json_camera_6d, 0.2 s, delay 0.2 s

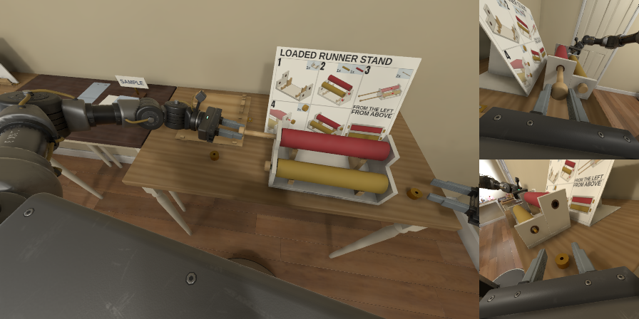R 550 86 522, -74 -32 59, 63 -63 45, 48. L 0 -90 596, 97 24 2, -19 80 -57, 30. Base. Camera 525, 0 -59 -81
{"right": {"position": [0.550, 0.086, 0.522], "rotation": [-0.229, -0.709, -0.667, 0.630, -0.630, 0.453], "gripper": 0.048}, "left": {"position": [0.000, -0.090, 0.596], "rotation": [0.157, -0.551, -0.820, -0.188, 0.798, -0.573], "gripper": 0.030}, "base": [0.000, 0.000, 0.000]}

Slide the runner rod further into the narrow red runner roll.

{"right": {"position": [0.550, 0.086, 0.523], "rotation": [-0.229, -0.708, -0.668, 0.628, -0.632, 0.454], "gripper": 0.048}, "left": {"position": [0.064, -0.080, 0.590], "rotation": [0.146, -0.555, -0.819, -0.188, 0.797, -0.574], "gripper": 0.000}, "base": [0.000, 0.000, 0.000]}
